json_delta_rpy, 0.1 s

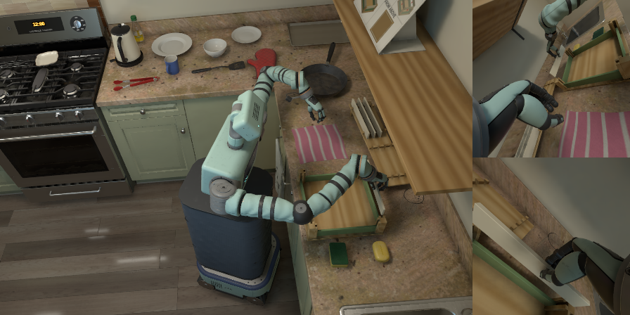R 637 62 1056, 4 2 -100, 95 32 4, 3, tips 13 29 104, 19 44 106, 3 46 105. L 325 316 1127, 14 -5 -99, -92 37 -15, 15, tips 13 -26 104, 18 -53 105, 4 -53 106. Base. Camera 508 -1023 2421, -27 60 -76, 94 34 -7

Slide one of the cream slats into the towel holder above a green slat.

{"right": {"position": {"x": 0.1, "y": -0.1, "z": -1.3}, "grip": 0.00}, "left": {"grip": 0.19}}
